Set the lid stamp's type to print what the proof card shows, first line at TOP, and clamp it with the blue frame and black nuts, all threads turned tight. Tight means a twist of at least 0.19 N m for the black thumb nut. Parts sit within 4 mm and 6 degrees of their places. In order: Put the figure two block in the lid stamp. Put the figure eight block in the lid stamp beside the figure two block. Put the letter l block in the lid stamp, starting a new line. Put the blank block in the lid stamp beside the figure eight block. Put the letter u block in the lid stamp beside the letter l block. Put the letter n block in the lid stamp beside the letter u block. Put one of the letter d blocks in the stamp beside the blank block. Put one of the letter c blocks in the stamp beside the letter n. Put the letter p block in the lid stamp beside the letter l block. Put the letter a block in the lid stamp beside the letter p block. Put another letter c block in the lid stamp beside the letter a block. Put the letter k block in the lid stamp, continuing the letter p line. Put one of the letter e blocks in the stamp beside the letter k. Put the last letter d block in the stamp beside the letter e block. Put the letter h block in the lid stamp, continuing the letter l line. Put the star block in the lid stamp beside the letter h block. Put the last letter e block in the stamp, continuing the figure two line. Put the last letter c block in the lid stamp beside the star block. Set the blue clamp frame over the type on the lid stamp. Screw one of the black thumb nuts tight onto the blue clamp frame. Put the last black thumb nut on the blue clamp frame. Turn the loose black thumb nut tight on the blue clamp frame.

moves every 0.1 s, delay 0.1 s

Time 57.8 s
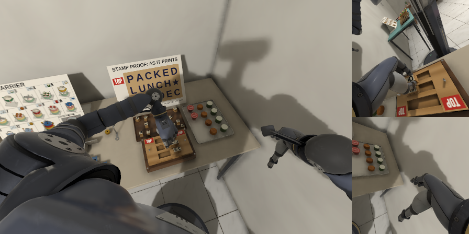C553 R584613302500600500549500587096t515488623i521606624m504606625r487607622l472604602e627588225 L491650324505599490459511591006t515469624i516440625m506455563r490457556l478458551e416605312 E529552

hold
hold
L500500500499500500500
hold
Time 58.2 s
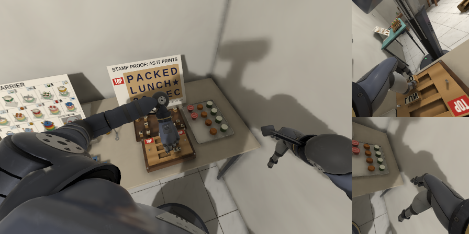C553 R584613302500600500549500587096t515488623i521606624m504606625r487607622l472604602e627588225 L492651320504599489470512595006t515469624i516440625m506455563r490457555l478458550e419606313 E529552

hold
L501507500500498500500
L501513500
L500514499
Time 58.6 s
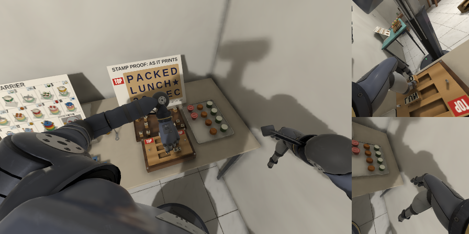C553 R584613302500600500549500587096t515488623i521606624m504606625r487607622l472604602e627588224 L492652320504599488469513594006t515469624i516440625m506455563r490457555l478458550e419607312 E529552

L500512500501499500500
L500508501
L499504501
L499503500503500501500
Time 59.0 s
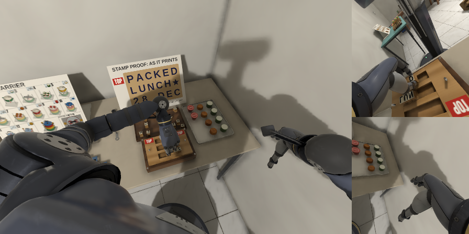C553 R584613302500600500549500587096t515488623i521606624m504606625r487607622l472604602e627588224 L492657320504599489468512594006t515469624i516440625m506455563r490457555l478458550e420608311 E529552

L500504498506500502500
L502505497508500503500
L503505498508500502500
L502503499
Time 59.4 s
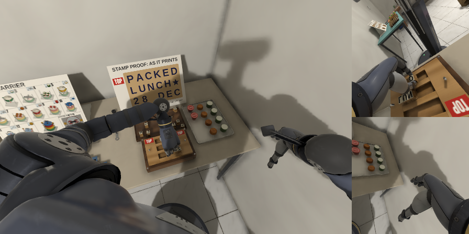C553 R584613302500600500549500587096t515488623i521606624m504606625r487607622l472604602e627588225 L492659320501600496468504595006t515468624i516440625m506455563r490457555l478458550e419608311 E529552

hold
L500500500
hold
Lt501492498i501507498
L500499500t500497499i500503499
Lt500501500i500499500
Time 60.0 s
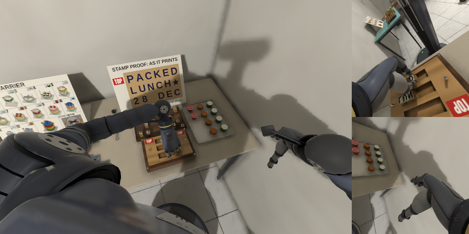C553 R584613302500600500549500587096t515488623i521606624m504606625r487607622l472604602e627588224 L493660320501600500468500595006t515468624i516440625m506455563r490457555l478458550e419608310 E529552

L500498500t500502500i500498500
Lt500503500i500497500
L500498500t500502500i500498500
L500496500i500498500m500500501r500501501l500500501
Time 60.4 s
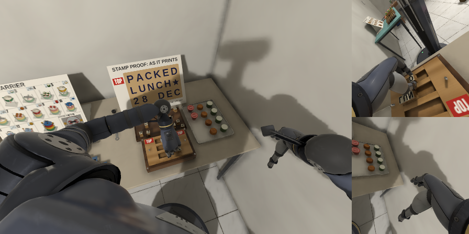C553 R584613302500600500549500587096t515488623i521606624m504606625r487607622l472604602e627588224 L493659320501600500468500595009t515470624i516437625m506455563r490457555l478458550e419608311 E529552

L500489502m500501505r500502504l500501504
L498482508500501501500i499499500m500501504l501503504
L493482527500505501500i499499500m500501507r500502506l501501504
L488488547500508500500m500499504r500501504
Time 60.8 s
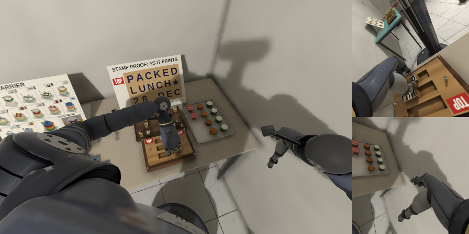C553 R584613302500600500549500587096t515488623i521606624m504606625r487607622l472604602e627588225 L493655321500600500468500595011t515471624i516435625m506456566r490458559l478460554e419607312 E529552

L486494557500509500500m500499504l500500502e513482525
L486500557500509500500m500500502r500500502l500500502e515477528
L486508556500508500500m500500502r500500502e520480525
L487517551501508500500m500500502r500500502l501500502e526489520
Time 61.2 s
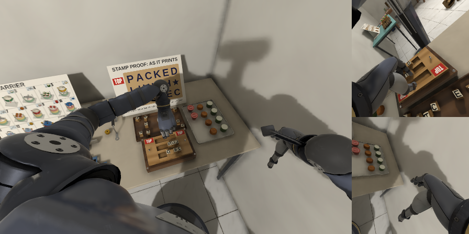C553 R584613302500600500549500587096t515488623i521606624m504606625r487607622l472604602e627588224 L487652343500600500480501598012t515472624i515434625m506456571r490460563l478460557e424599322 E529552

L491524536501506500500m500500502r500500502
L495528520501503501500r500500502
L498519508m500500501l500500501
Lm500500501l500501501
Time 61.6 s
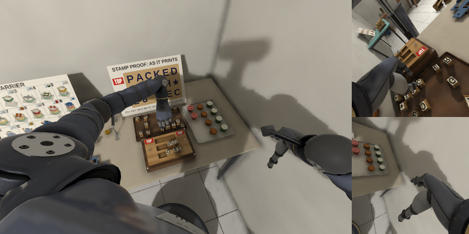C553 R584613302500600500549500587096t515488623i521606624m504606625r487607622l472604602e627588224 L483661359500600499489501599012t515472624i515434625m506456573r490460565l479460558e434597328 E529552

hold
hold
L500509499500501500500
L500517499500502500500
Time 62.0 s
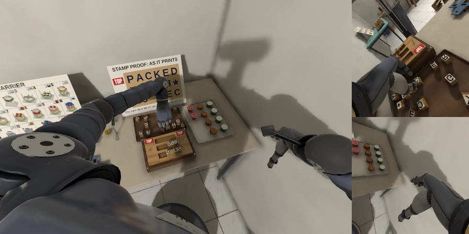C553 R584613302500600500549500587096t515488623i521606624m504606625r487607622l472604602e627588225 L483663360500600500489500599012t515472624i515434625m506456574r490460566l478461559e435598328 E529552

L500518499
L500514500
L500509500
L500504500
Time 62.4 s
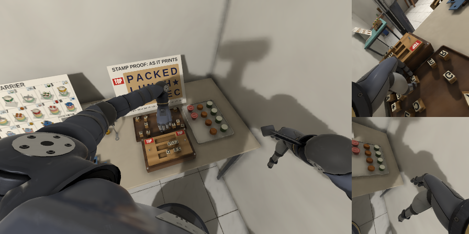C553 R584613302500600500549500587096t515488623i521606624m504606625r487607622l472604602e627588224 L482669360500600500491500600012t515472624i515434625m506456574r490460566l478461559e438600327 E529552

L500501500
hold
hold
L500500500t500496500i500505500
L500501500
